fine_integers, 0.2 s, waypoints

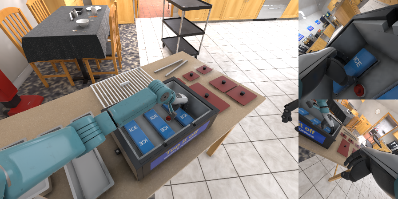R 517 -348 185, 2 1 -100, 82 58 2, 20, tips 15 29 124, 24 64 125, 6 64 125. L 599 8 24, 6 -4 -100, -77 63 -7, 49, tips 15 -15 124, 21 -79 125, 4 -79 125. Base. Head 16 46. Camera 142 22 561, 67 19 -72, 27 -96 0
51737,-34757,18473,14426,27780,209,2014,1504,2889,12447,2392,6421,12528,597,6384,12483,59851,759,2443,-13343,27972,-918,4874,1499,-1514,12440,2082,-7860,12516,367,-7917,12535,0,0,0,2782,8030

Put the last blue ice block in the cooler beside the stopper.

51773,-34738,18435,14428,27785,209,2159,1513,2772,12450,2390,6426,12526,594,6313,12457,59822,788,2197,-13348,27967,-893,3380,1810,-4920,11533,1995,-5615,12041,406,-6683,12244,-2,1,-2,2734,8045
